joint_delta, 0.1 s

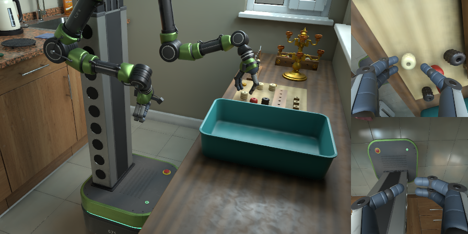R joints -4 -46 130 40 -91 91, 141 -147 743, -13 -1 -99, 6 -100 0, 19, tips 0 -19 130, 12 18 131, -12 17 130. L joints 2 2 110 20 -77 150, 523 200 817, 0 0 -100, 87 -49 0, 46, tips 0 32 146, 12 -31 147, -12 -31 147. Torso joints 583. Base. Camera 680 -1215 1376, -30 83 -46, 94 35 3

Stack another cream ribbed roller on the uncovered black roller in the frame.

R500500500500500500501t500500500i500500499m500500500 L500492476502531487492t500495500i500505500m500505500 B500500500
